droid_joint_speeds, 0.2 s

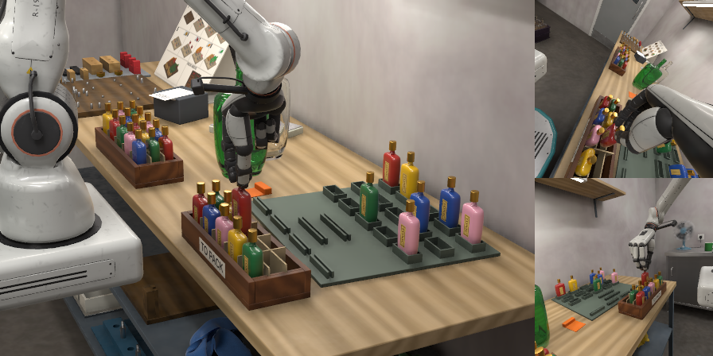R joints 15 0 134 30 66 -140, 426 46 183, 1 1 -100, 25 97 1, 5, tips 22 53 176, 34 80 178, 9 79 178, -14 60 80, -31 59 72. Torso joints 538. Base. Camera -211 -1328 742, 42 84 -35, 89 -45 0

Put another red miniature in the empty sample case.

[-0.01, 0.23, 0.07, 0.24, -0.24, -0.19, 1.00, 0.000, 0.000, 0.000, 0.000, 0.000, 0.000, 0.000, 0.000, 0.000, 0.000, 0.000, 0.000, 0.000, 0.000, 0.000, 0.000, 0.000, 0.000, 0.00]
